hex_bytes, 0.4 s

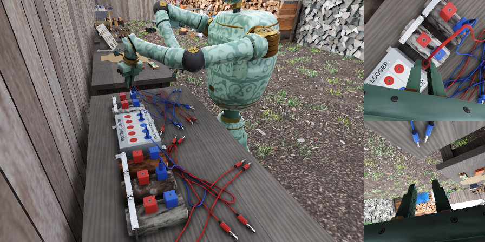R -13 413 1316, 4 65 76, -100 -1 7, 28. L -259 380 985, -22 95 21, 67 0 74, 12. Base. Camera 578, 0 51 86, 100 0 0

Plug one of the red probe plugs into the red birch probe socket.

800800800800800800BDB9367D89FA926BF35DDFF3800800800
